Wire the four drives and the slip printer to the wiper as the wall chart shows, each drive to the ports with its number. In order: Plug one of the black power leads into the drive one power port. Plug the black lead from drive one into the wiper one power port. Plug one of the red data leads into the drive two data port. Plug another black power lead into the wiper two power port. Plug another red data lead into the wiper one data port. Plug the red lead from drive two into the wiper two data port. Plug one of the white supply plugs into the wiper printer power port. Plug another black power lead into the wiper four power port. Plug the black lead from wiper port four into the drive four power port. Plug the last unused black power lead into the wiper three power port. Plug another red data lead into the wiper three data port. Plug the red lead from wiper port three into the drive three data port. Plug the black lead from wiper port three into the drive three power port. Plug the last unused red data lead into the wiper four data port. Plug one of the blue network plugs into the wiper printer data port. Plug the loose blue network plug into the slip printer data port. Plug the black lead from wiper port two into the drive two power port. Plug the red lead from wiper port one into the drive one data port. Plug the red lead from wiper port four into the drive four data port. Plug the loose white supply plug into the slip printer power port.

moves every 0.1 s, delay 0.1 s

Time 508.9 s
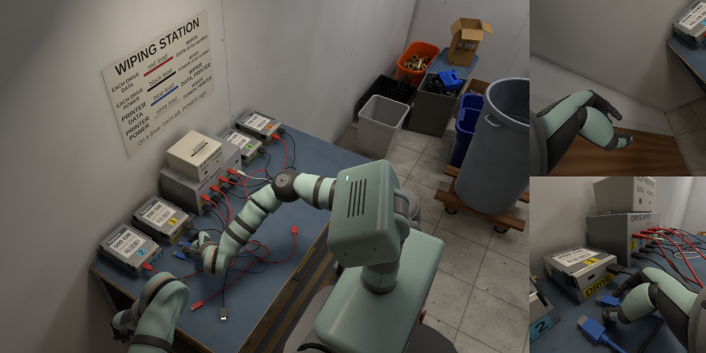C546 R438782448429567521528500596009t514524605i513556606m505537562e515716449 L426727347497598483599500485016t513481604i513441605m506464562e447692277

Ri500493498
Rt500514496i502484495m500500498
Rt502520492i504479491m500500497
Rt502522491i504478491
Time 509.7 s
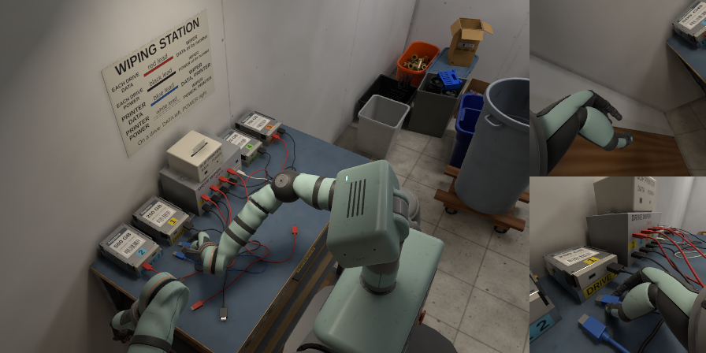C546 R437782447429567520528500596002t514529604i514550605m505537558e515716449 L426727347497598483599500485016t513481604i513441605m506464562e447692277

R502498501
R502486501t502522491i504478490m500500498
R501469501t502519492i503480491m500500498
R504455504500502500500t501513495i502487495m500500498
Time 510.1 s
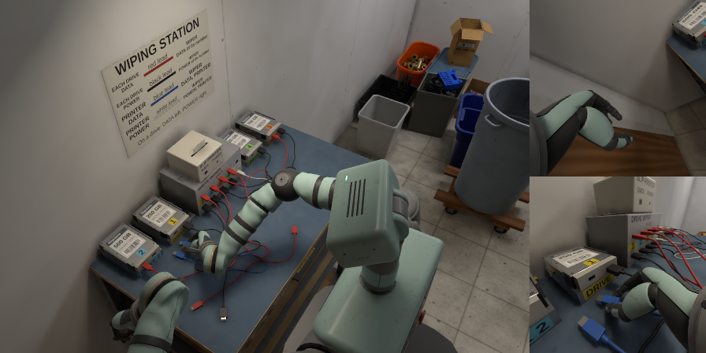C546 R438778448429567520528500596002t513529604i513550605m505537555e515712451 L426727347498598483599500485016t513481604i513441605m506464562e447692277

R508447509500504500500t502514495i502486495m500500498
R517453522500506501500t502517494i500483493m500501498
R526466536500507501500t504521492i503479491
R532481545500507500500t504524490i505476489
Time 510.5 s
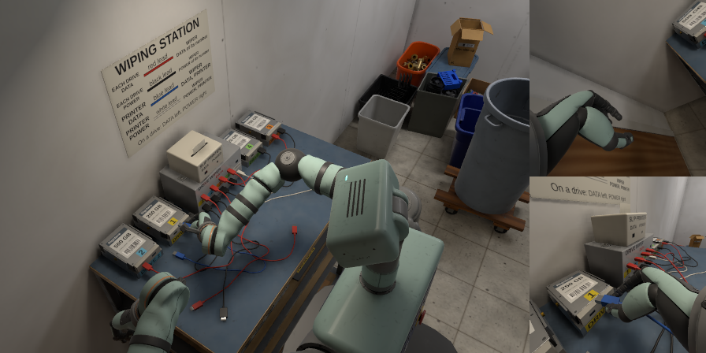C546 R443758455430567525534501594003t513529604i513550605m505538553e522699461 L426727347497598483599500485016t513481604i513441605m506464562e447692277

R534492549500508500500t504525489i505476488
R535497550501508500500t503524489i505476489
R536499549501508500500
R536499548500508501500i505477489
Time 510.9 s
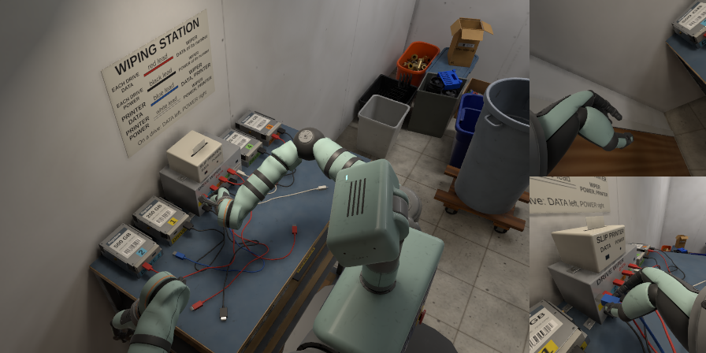C546 R460755479433566534545500589002t514529604i513550605m505538553e536695473 L426727347497598483599500485016t513481604i513441605m506464562e447692277

R536498549500508501500t501521491i504479490
R536498549500508500500t500513496i502486495
R535500549500507500500t500509497i502490497
R533503549501506500500e529496511
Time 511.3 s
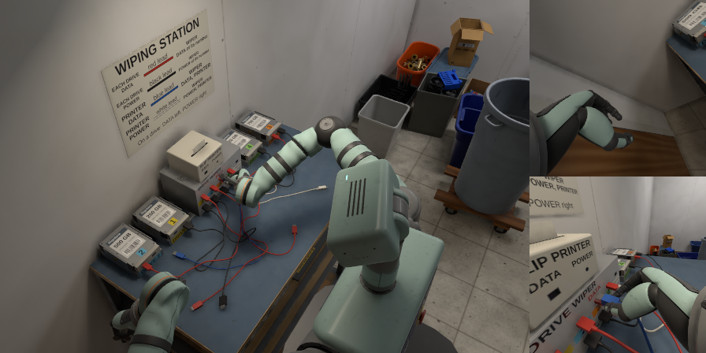C546 R475755501437566541555501584003t514528604i513551605m505538553e552693481 L426727347497598483599500485016t513481604i513441605m506464562e447692277

R529506546501505500500
R517513535500504500500
R505518522t500511496i502488496
R500512510t500515495i502485495
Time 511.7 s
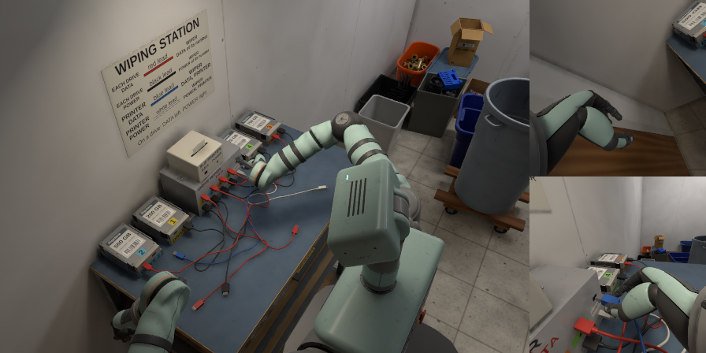C546 R483760516439566544559501580003t514528604i514551606m505538553e558695484 L427727347497598483599500485016t513481604i513441605m506464562e447692277

R500504502t500517494i502482493
Rt500512496i502488496
R501498499i502488496
hold
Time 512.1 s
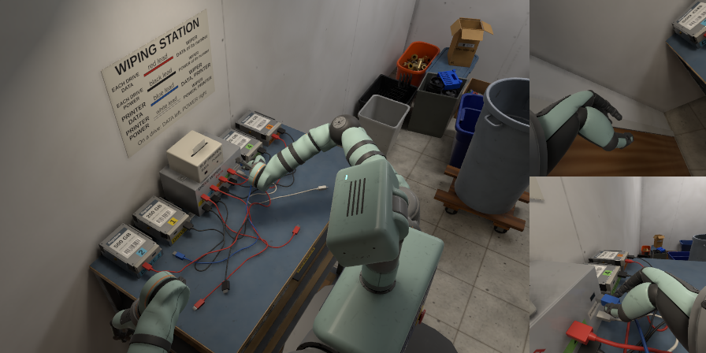C546 R483763517439566545560501580003t514528604i513551606m505538552e557696484 L426727347497598483599500485016t513481604i513441605m506464562e447692277

hold
hold
R500498499
hold
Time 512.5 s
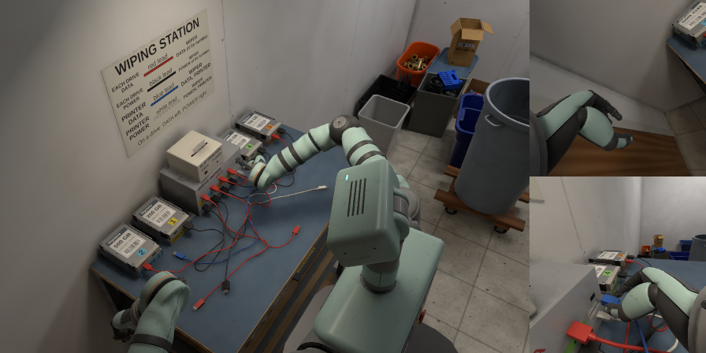C546 R483763517439566545560501580003t514528604i513551606m505538552e557696483 L426727347497598483599500485016t513481604i513441605m506464562e447692277

hold
hold
hold
hold
hold
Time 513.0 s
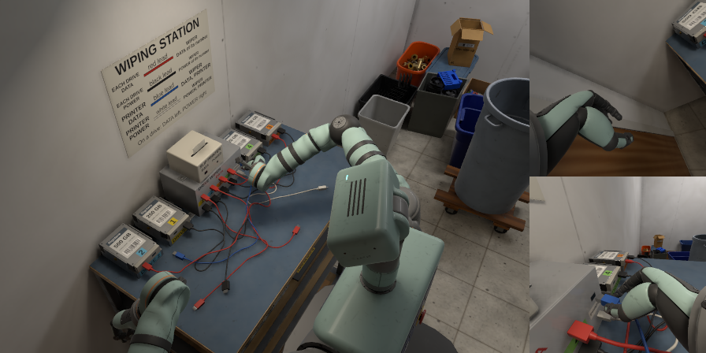C546 R483763517439566545560501580003t514528604i513551606m505538552e557696483 L426727347497598483599500485016t513481604i513441605m506464562e447692277

hold
R501498501501494499500
R500498502502488497500
R500498503501486496500t499512496i502489496
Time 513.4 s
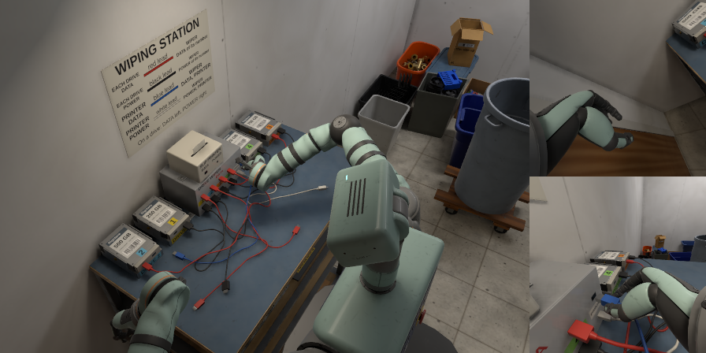C546 R482763518437566541554499584003t514528604i513551606m505538552e559696484 L426727347497598483599500485016t513481604i513441605m506464562e447692277

R500498503501487496500t499513496i502487496
R499498504501491498500t499516494i503485494
R498498504500496500500t499512496i502488496
hold
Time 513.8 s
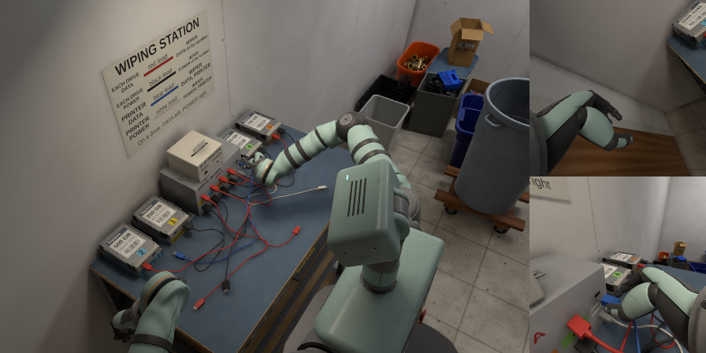C546 R481763519435568532540496591003t513528604i513550606m505538552e562695485 L427727347497598483599500485016t513481604i513441605m506464562e447692277

R500499501500501500500
R500499501500504500500i502489496
R500499500500506500500t501513496i502488496
R500499500500508500500t502516494i503485494
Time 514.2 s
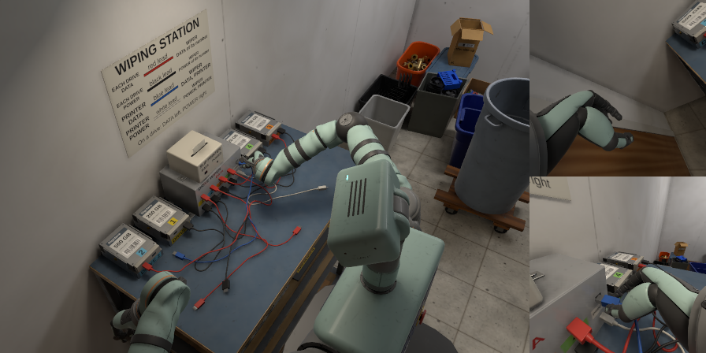C546 R481763520436568534544496590003t512528604i513550605m505538552e560695484 L426727347497598483599500485016t513481604i513441605m506464562e447692277

R499498500500509500500t503519493i503482493
R497498498500508500500t503521491i503480491
R496498497501507500500t502519493i502482493
Rt503521492i502480491
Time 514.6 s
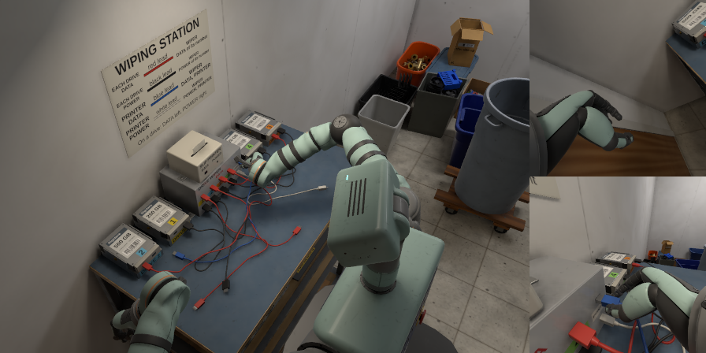C546 R481763520441569542554496584002t512529604i516550606m505538552e556696483 L426727347497598483599500485016t513481604i513441605m506464562e447692277

R497498499500501500500t503523491i502476489
R499499500t504525489i505475488
R499499500t504524489
Rt504522490i504477489
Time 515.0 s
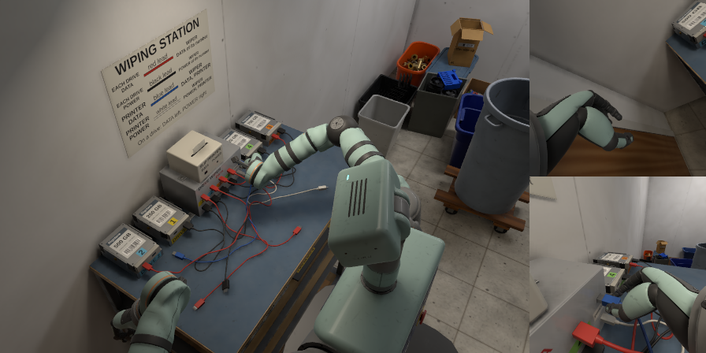C546 R480763519442569543556496583002t512529604i513551605m505538552e555696483 L427727347497598483599500485016t513481604i513441605m506464562e447693277

Rt503521491i504478490
Ri504479491
Rt503520492
R499499500500500501500
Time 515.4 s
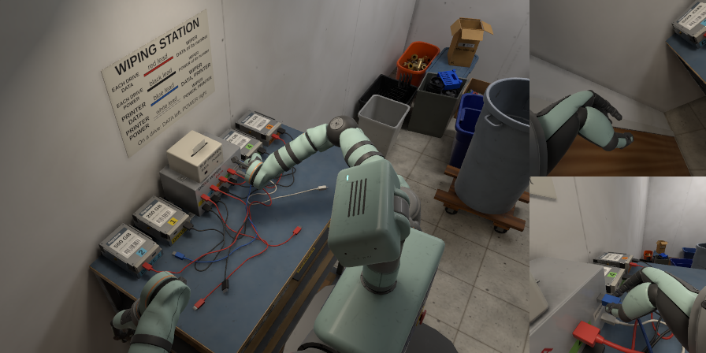C546 R480763519442569543556496583002t513529604i513551605m505538552e555697483 L427727347497598483599500485016t513481604i513441605m506464562e447693277

R500499500502499504500t503519492i504480491
R500499500503499509500i504480492
R500500500504499511500i504481492
R500500500505499511500t503520492i504479491
